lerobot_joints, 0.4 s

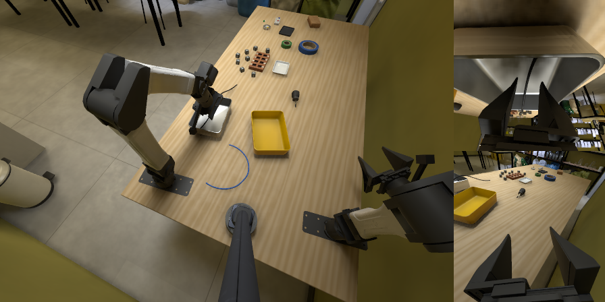R joints -60 -16 151 40 20 77, 291 -353 134, 83 44 -34, 54 -79 30, 75. L joints 12 -1 129 24 94 -2, 376 247 27, 46 -3 -88, 21 97 8, 43. Camera -96 19 628, 47 14 -87, 28 -96 0
{"right_j1.pos": -60.3, "right_j2.pos": -15.8, "right_j3.pos": 151.3, "right_j4.pos": 39.5, "right_j5.pos": 20.2, "right_j6.pos": 77.0, "right_grip.pos": 100, "left_j1.pos": 11.9, "left_j2.pos": -0.6, "left_j3.pos": 129.1, "left_j4.pos": 24.0, "left_j5.pos": 93.9, "left_j6.pos": -2.3, "left_grip.pos": 57}

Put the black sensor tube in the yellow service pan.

{"right_j1.pos": -60.3, "right_j2.pos": -15.8, "right_j3.pos": 151.3, "right_j4.pos": 39.5, "right_j5.pos": 20.2, "right_j6.pos": 77.0, "right_grip.pos": 100, "left_j1.pos": 11.5, "left_j2.pos": 1.7, "left_j3.pos": 130.3, "left_j4.pos": 16.6, "left_j5.pos": 91.8, "left_j6.pos": -1.4, "left_grip.pos": 37}
